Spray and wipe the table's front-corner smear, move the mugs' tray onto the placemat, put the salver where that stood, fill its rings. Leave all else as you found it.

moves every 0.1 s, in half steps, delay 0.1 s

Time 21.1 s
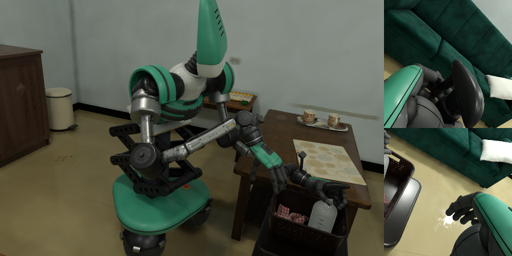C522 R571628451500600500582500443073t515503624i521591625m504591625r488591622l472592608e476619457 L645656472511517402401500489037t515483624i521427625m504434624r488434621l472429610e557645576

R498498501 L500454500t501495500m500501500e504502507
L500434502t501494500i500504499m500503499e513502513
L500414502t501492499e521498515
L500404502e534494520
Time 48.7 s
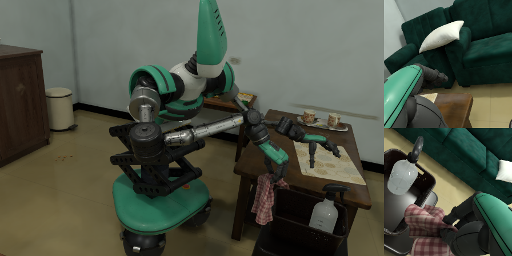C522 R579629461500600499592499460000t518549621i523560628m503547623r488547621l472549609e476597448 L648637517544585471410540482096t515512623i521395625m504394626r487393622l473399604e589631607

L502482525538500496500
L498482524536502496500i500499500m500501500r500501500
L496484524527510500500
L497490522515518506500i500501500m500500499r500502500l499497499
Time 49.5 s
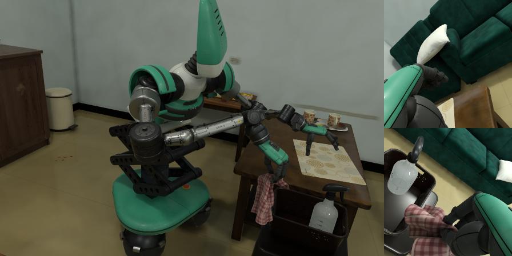C522 R579629461500600500592499460000t518549621i523560628m503547623r488547621l472549609e476597448 L648631528537593494409538517096t515511623i521396624m504396625r488395622l472397603e595623615

L491494521500534516500m500501500r500501500
L492494519500532518500i500502501m500501500r500502500l500501501
L489494520502532519500m500501500
L487494520500534516500t500499500m500502500r500502500l499500500
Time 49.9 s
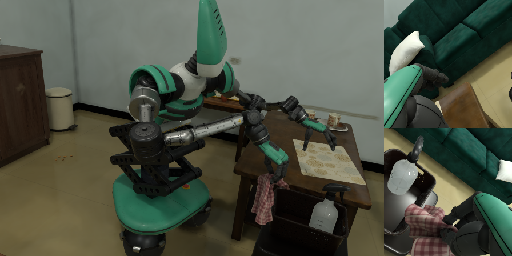C522 R579629461500600500592499460000t518549621i523560628m503547623r488547621l472549609e476597448 L645630532522597487412526540096t515509624i521397625m504397625r488397622l472397603e595617627

L485496519500534516500t500495501i500502500m500501500l500501501
L485496519502532517500t500498500i500501500m500502500
L488496518502532519500t500497501i500499500r500501500l500501501
L488496518500532518500t500501500i500501500m500502500r500502500l500499499
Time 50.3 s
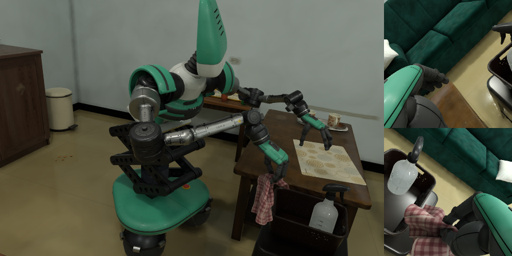C522 R579629461500600500592499460000t518549621i523560628m503547623r488547621l472549609e476597448 L642630536507599484423515562092t515506625i521399626m504399625r488398622l472399604e594610636

L488496518500532516500l500501501
R505498505500496500500 L486496517500532516500t500500499m500502500l500502501
R538498523500484500500 L486496517500534518500t500497500i500501500r500501500
R572498544500472500500 L486498517502532517500t500499500r500501500
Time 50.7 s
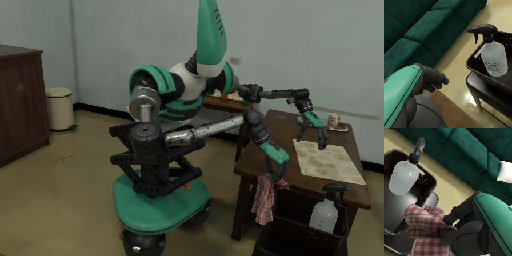C522 R580629462500600500593499462000t518549621i523560628m503547623r488547621l472549609e476597448 L638629540490598485439506579090t515505625i521401626m504401625r488400622l472401605e594606640

R588500553500468500500 L491498514501526515500t500497501i500502500m500501500
R585498551500468498500 L491498510500520510500t500501500i500500499
R550498532499480498500 L494498507501512506500
R516498512 Li500499500
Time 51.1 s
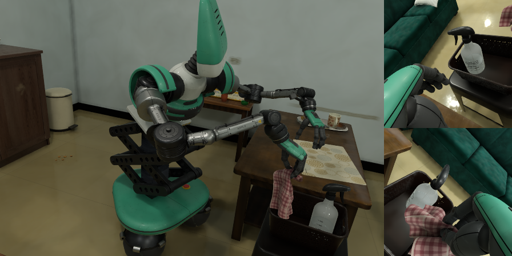C522 R598629473500600500599500484000t518549621i523560628m503547623r488547621l472549609e492598453 L636629543479597488455501589087t515504625i521402625m504402625r488401622l472401605e594605640

hold
hold
hold
hold
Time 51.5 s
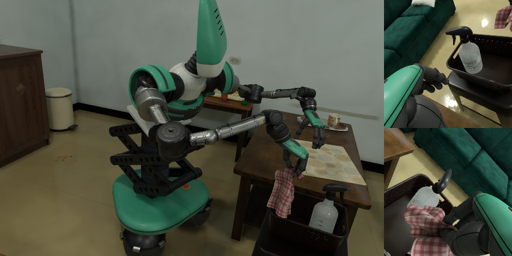C522 R599629473501600499599499485000t518549621i523560628m503547623r488547621l472549609e494598453 L635629543478597489455500590088t515505625i521401625m504402625r488401622l472401605e594605639

L500500500
L500502500
hold
hold
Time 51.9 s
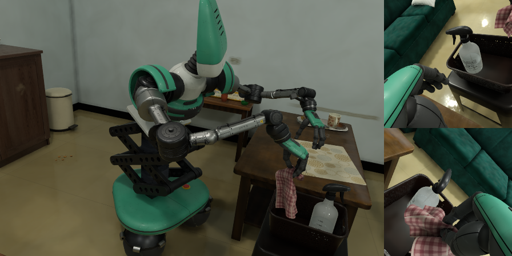C522 R599629473501600499599499485000t518549621i523560628m503547623r488547621l472549609e494598453 L636629543478597489455500590088t515505625i521401626m504402625r488401622l472401605e594606639

hold
hold
hold
hold
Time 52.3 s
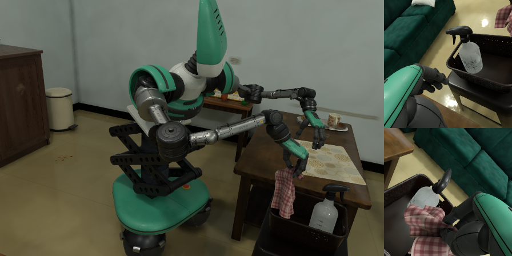C522 R599629473501600499599499485000t518549621i523560628m503547623r488547621l472549609e494598453 L636629543478597489455500589088t515505625i521401626m504402625r488401622l472401605e594606639

hold
hold
hold
hold
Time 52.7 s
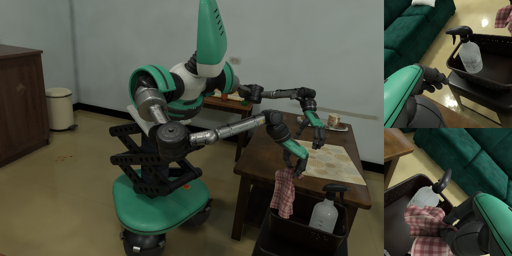C522 R599629473501600499599499485000t518549621i523560628m503547623r488547621l472549609e494598453 L636629543478597489455500589088t515505625i521401626m504402625r488401622l472401605e594606639

hold
hold
hold
hold
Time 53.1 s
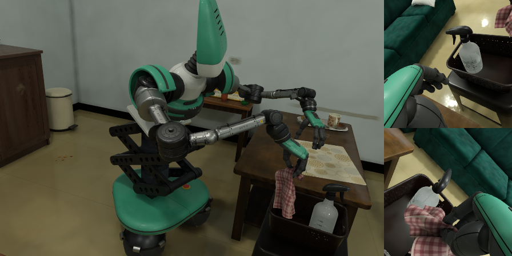C522 R599629473501600499599499485000t518549621i523560628m503547623r488547621l472549609e494598453 L636629543478597489455500589088t515505625i521401626m504402625r488401622l472401605e594606639

hold
hold
hold
hold
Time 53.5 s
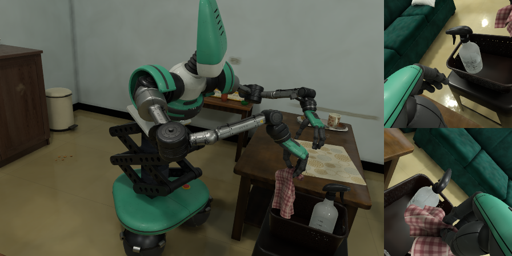C522 R599629473501600499599499485000t518549621i523560628m503547623r488547621l472549609e494598453 L636629543478597489455500589088t515505625i521401626m504402625r488401622l472401605e594606639

hold
hold
hold
hold
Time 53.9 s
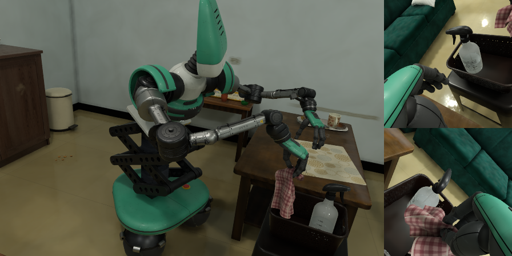C522 R599629473501600499599499485000t518549621i523560628m503547623r488547621l472549609e494598453 L636629543478597489455500589088t515505625i521401626m504402625r488401622l472401605e594606639

hold
hold
hold
hold
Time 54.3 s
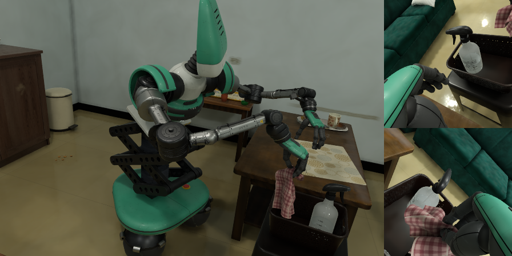C522 R599629473501600499599499485000t518549621i523560628m503547623r488547621l472549609e494598453 L636629543478597489455500589088t515505625i521401626m504402625r488401622l472401605e594606639

hold
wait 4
B500501501
B499508509
B498519521
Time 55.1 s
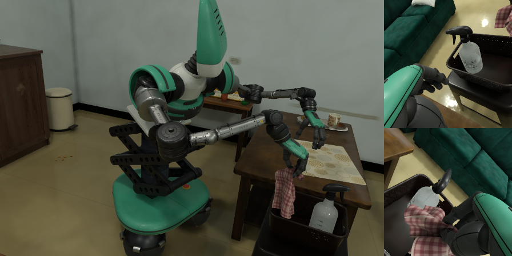C522 R599629473501600499599499485000t518549621i523560628m503547623r488547621l472549609e494598453 L636629543478597489455500589088t515505625i521401626m504402625r488401622l472401605e594606640

B497530534
B496541546
B494549556
B492555563
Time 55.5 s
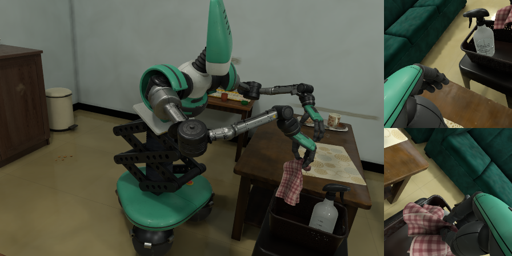C522 R616629496501600500600499495000t518549621i523560628m503547623r488547621l472549609e514598466 L646629569479597487447500585088t515505625i521401626m504402625r488401622l472401605e595606661

B491559568
B492561570
B492560569
B492558566
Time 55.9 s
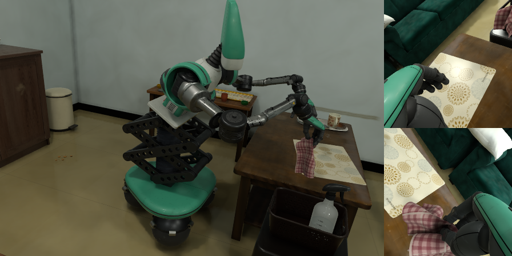C522 R644629549501600500599499515000t518549621i523560628m503547623r488547621l472549609e550598499 L658629627482597483431500572088t515505625i521401626m504402625r488401622l472401605e590606706

B493553561
B494546553
B495537543
R499498496502500500500 B497527531
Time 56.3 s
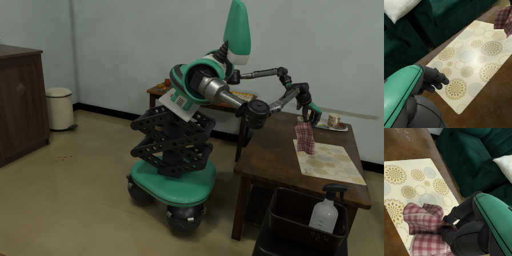C522 R659629602501600499594499533000t518550621i523560628m503547623r488547621l472549609e576598535 L659629681485597479419500558088t515505625i521401626m504402625r488401622l472401605e578606746

R499498496 B499515518
B501507508
B504508511
B509518523
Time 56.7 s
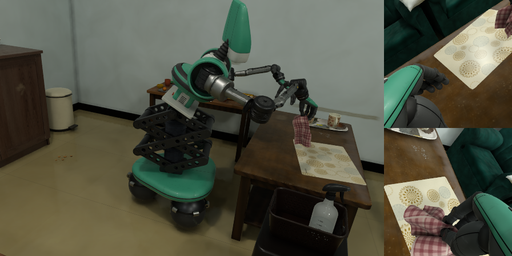C522 R662629620501600500592499539000t518550621i523560628m503547623r488547621l472549609e584598548 L657629699487597479415500553088t515505625i521401626m504402625r488401622l472401605e571606759

B515530537
B519540549
B522548558
B524553565
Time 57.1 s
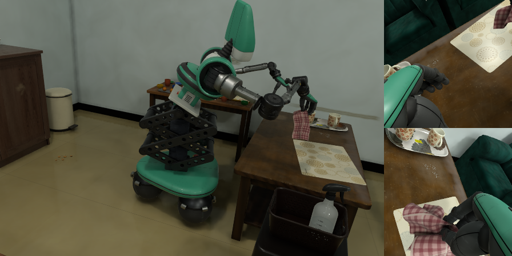C522 R672629648501600501587499549000t518550621i523560628m503547623r488547621l472549609e601599569 L658629726489597478410500544088t515505625i521401626m504402625r488401622l472401605e567606777

B526557570
B526558573
B525557571
B524554567
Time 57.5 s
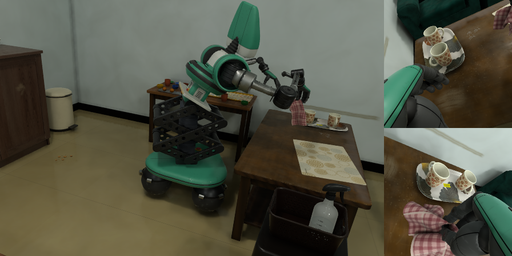C522 R682629708500600501575499566000t518550621i523560628m503547623r488547621l472549609e629598615 L653629781494597476403500524088t515505625i521401626m504402625r488401622l472401605e552606812

B522548560
B519540551
B515531540
B510521527
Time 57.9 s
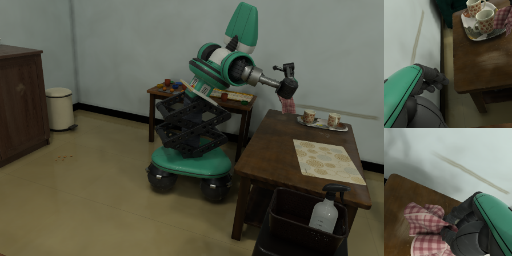C522 R680629761500600500562500579000t517550621i523560628m503547623r488547621l472549609e645598660 L638630828499597475400500506088t515505625i521401626m504402625r488401622l472401605e533606839

B505510513
hold
hold
hold
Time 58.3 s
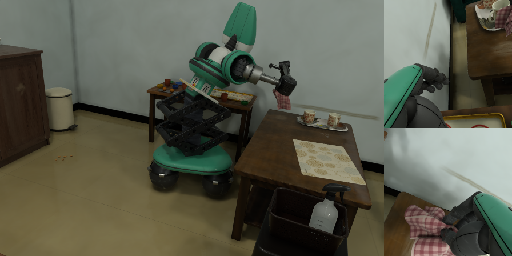C522 R678629775501600500558499582000t517550621i523560628m503547623r488547621l472549609e648598673 L632629840500597475400500500088t515505625i521401626m504402625r488401622l472401605e527606846

hold
hold
hold
hold
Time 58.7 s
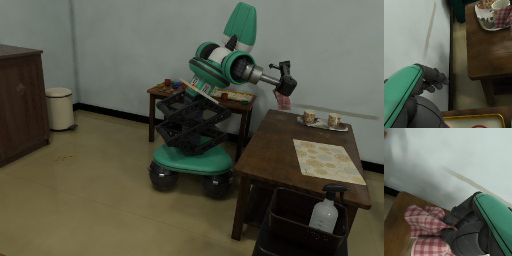C522 R678629775500600501558499582000t517550621i523560628m503547623r488547621l472549609e648598673 L632629839500597475400500500088t515505625i521401626m504402625r488401622l472401605e527606846

R491522494
R484548490
R477574484
R474590480500498500500
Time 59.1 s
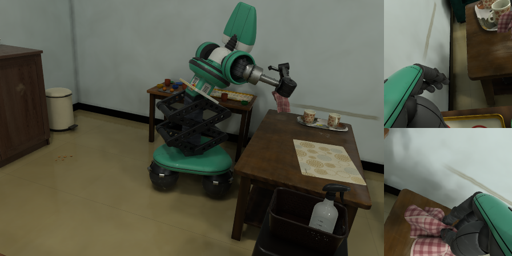C522 R676634774500600501558499582000t517550621i523560628m503547623r488547621l472549609e647601671 L632629839500597475400500500088t515505625i521401626m504402625r488401622l472401605e527606846

R481600475
R490602471e482532471
R499600469e482526471
R503598468
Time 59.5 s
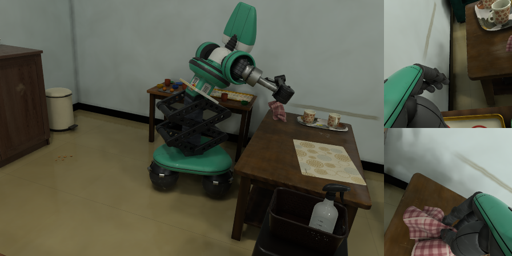C522 R672655768500600500557499582000t517550621i523560628m503547623r488547621l472549609e643609664 L632629839500597475400500500088t515505625i521401626m504402625r488401622l472401605e527606846

R504592472
R507582477
R523558479
R542532485
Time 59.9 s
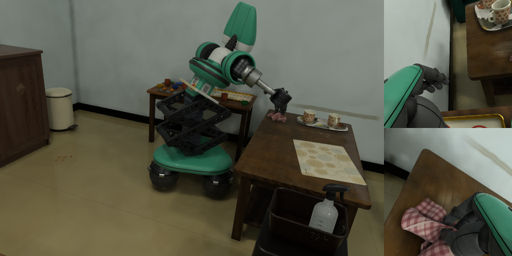C522 R673676762500600500557499582000t517550621i523560628m503547623r488547621l472549609e639616660 L632629839500597475400500500088t515505625i521401626m504402625r488401622l472401605e527606846

R551512518
R551508553
R546508576e515496594
R540506585
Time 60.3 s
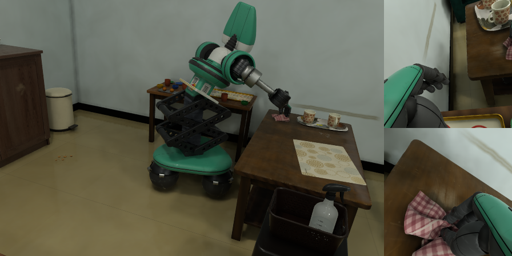C522 R683679766500600501557499582000t517550621i523560628m503547623r488547621l472549609e640616668 L632629839500597475400500500088t515505625i521401626m504402625r488401622l472401605e527605846

R537506587
R531506585
R500506572
R464506547
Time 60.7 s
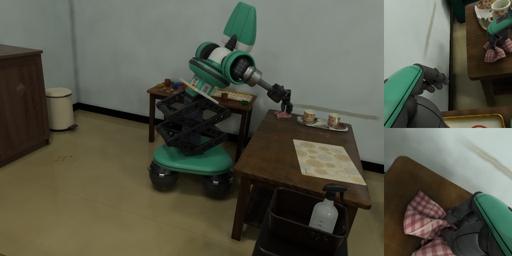C522 R692679784500600501557499582000t517550621i523560628m503547623r488547621l472549609e641614690 L632629839500597475400500501088t515505625i521401626m504402625r488401622l472401605e527606846

R452506495
R451506445
R456506418e510510397
R457506412
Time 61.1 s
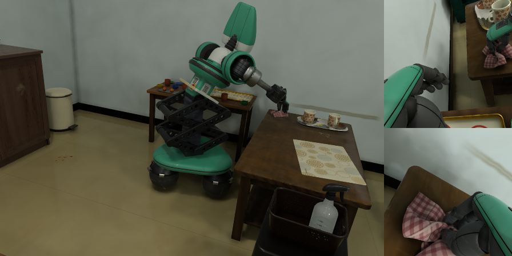C522 R684679785501600501557498582000t517550621i523561628m503547623r488547621l472549609e640616686 L632629839500597475400500500088t515505625i521401626m504402625r488401622l472401605e527606846

R457508410497500503500
R465506414
R503506435
R540508468
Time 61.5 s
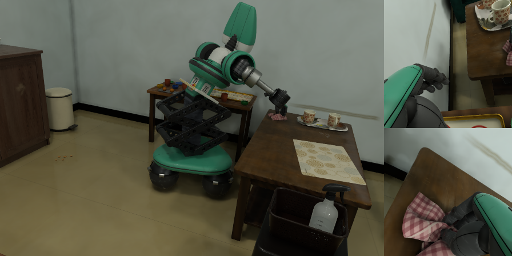C522 R676679766501600501557499582000t517550621i523560628m503547623r488547621l472549609e640616665 L632629839500597475400500500088t515505625i521401626m504402625r488401622l472401605e527606846

R552506516
R546506560
R540506583e510494599
R537506587e504490606
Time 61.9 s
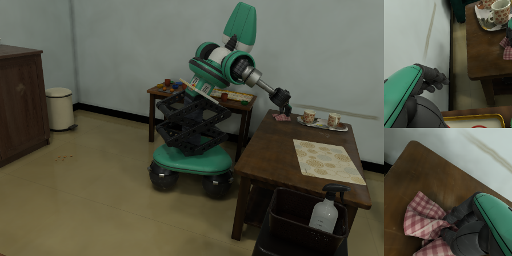C522 R685679768500600501557500582000t517550621i523560628m503547623r488547621l472549609e641615671 L632629839500597475400500500088t515505625i521401626m504402625r488401622l472401605e527606846

R535506588e494488612
R524506584e485488609
R484506560
R445506526
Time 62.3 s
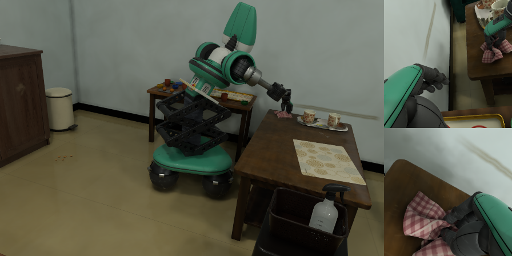C522 R692679787499600500557500582000t517550621i523560628m503547623r488547621l472549609e641612694 L632629839500597475400500500088t515505625i521401626m504402625r488401622l472401605e528606846

R438506477
R449506435
R456506414
R457506412e501504400
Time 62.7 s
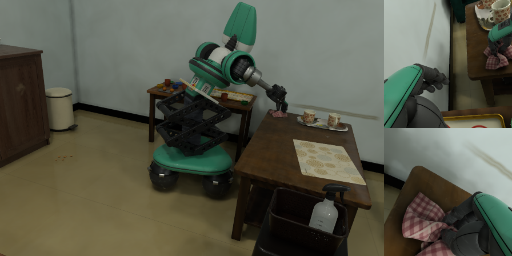C522 R682679784501600501557499582000t517550621i523561628m503547623r488547621l472549609e641615685 L632629839500597475400500500088t515505625i521401626m504402625r488401622l472401605e527606846

R459508410e496498404
R464508416e491496414
R478506446
R490506479
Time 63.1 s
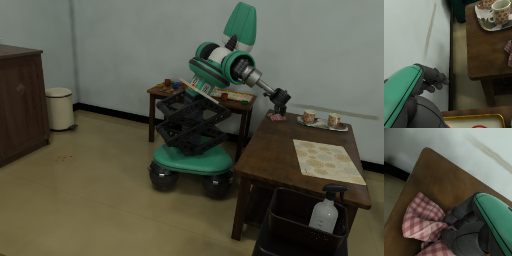C522 R674679766501600501557499582000t517550621i523561628m503547623r488547621l472549609e640615664 L632629839500597475400500500088t515505625i521401626m504402625r488401622l472401605e527606846

hold
hold
R529506490
R560506489
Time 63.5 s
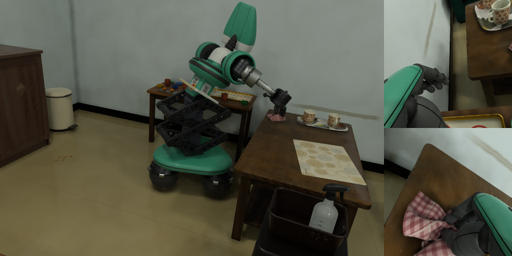C522 R673679763500600501557499582000t517550621i523561628m503547623r488547621l472549609e640615662 L632629839500597475400500500088t515505625i521401626m504402625r488401622l472401605e527606846

R562506523
R549506563
R540506583
R537506587
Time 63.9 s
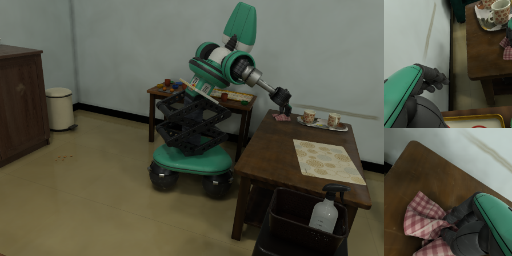C522 R685679768500600500557500582000t517550621i523560628m503547623r488547621l472549609e642614671 L632629839500597475400500500088t515505625i521401626m504402625r488401622l472401605e527606846

R535506588
R526506582
R486506552e492492552
R449506515
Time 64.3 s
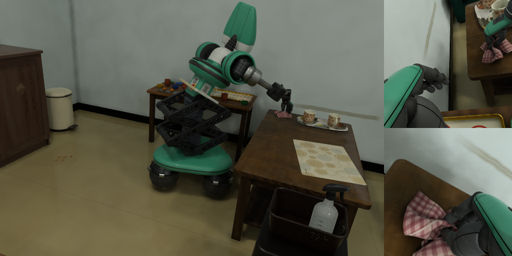C522 R692679787499600500557500582000t517550621i523560628m503547623r488547621l472549609e640612694 L632629839500597475400500500088t515505625i521401626m504402625r488401622l472401605e527606846

R442506468
R450506431
R456506414
R459506410
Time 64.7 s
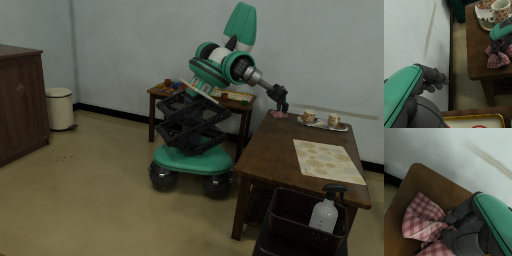C522 R682679782501600501557499582000t517550621i523560628m503547623r488547621l472549609e642614683 L632629839500597475400500500088t515505625i521401626m504402625r488401622l472401605e527606846

R466506410
R478508419e494492421
R514508458e501488469
R547506503e509490523
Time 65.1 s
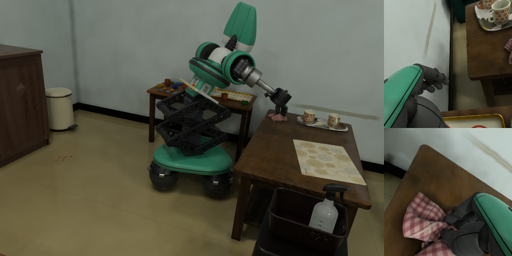C522 R676679764501600501557499582000t517550621i523561628m503547623r488547621l472549609e641614663 L632629839500597475400500500088t515505625i521401626m504402625r488401622l472401605e527606846

R554506543
R547506573
R540506585
R535506586
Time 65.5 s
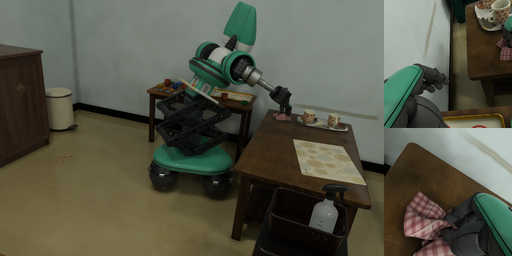C522 R686679771500600500557500582000t517550621i523560628m503547623r488547621l472549609e643613674 L632629839500597475400500500088t515505625i521401626m504402625r488401622l472401605e527606846

R521506585
R503506577
R471506538
R444506495e505508462
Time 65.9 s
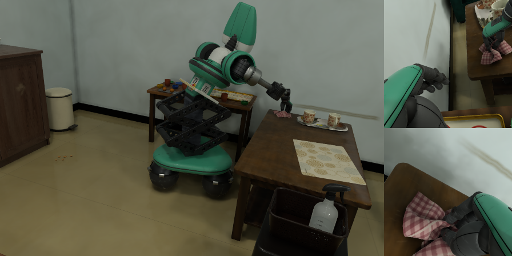C522 R691679789499600500557500582000t517550621i523560628m503547623r488547621l472549609e640612695 L632629839500597475400500501088t515505625i521401626m504402625r488401622l472401605e528606846

R442506451e512510421
R450506425e508510403
R456506414e503508400
R457504412e498504403
